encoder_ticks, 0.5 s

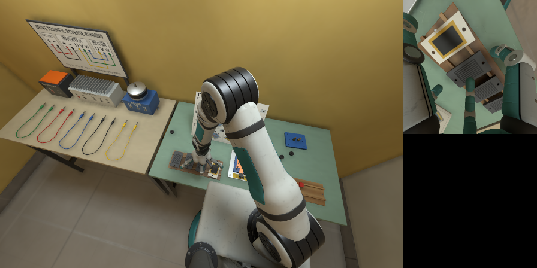R joints -45 49 120 0 11 -43, 347 290 58, 0 0 -100, 5 100 0, 143, tips 0 -119 127, 68 -22 147, 69 95 129, 2 -2 139, -68 -22 146. Torso joints 893. Base. Camera 7 206 963, 50 13 -86, 25 -97 0
1535,2609,3413,2054,2172,1564,143,0,-119,127,68,-22,147,69,95,129,2,-2,139,-68,-22,146,893,0,0,2048

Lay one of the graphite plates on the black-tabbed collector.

1534,2663,3381,2055,2148,1564,143,0,-119,128,68,-22,146,69,95,129,2,-2,139,-69,-22,146,893,0,0,2048
